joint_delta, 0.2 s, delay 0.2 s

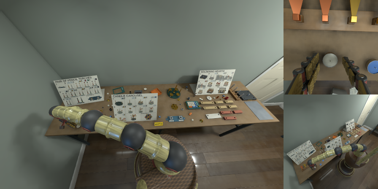R joints -49 66 14 36 0 64 64, 572 624 39, 0 -1 -100, -26 -97 1, 56. Torso joints 273. Base. Camera 48 173 936, 57 -23 -79, -36 -93 1

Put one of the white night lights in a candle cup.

R500507503499502489499475 B500500500
